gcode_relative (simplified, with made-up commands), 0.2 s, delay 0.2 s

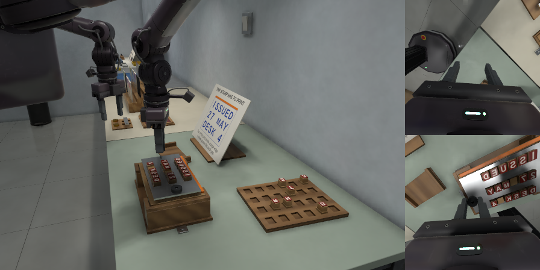R 386 -16 875, 0 0 -100, -68 -73 0, 25. L 413 319 892, 0 0 -100, 98 18 0, 60. Base. Camera -52 -665 1203, 63 69 -36, 73 -68 -1

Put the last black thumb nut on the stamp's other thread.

T1 G91 G1 X-0.2 Y0.5 Z-0.7 A0.0 B0.0 C0.0 S0.4
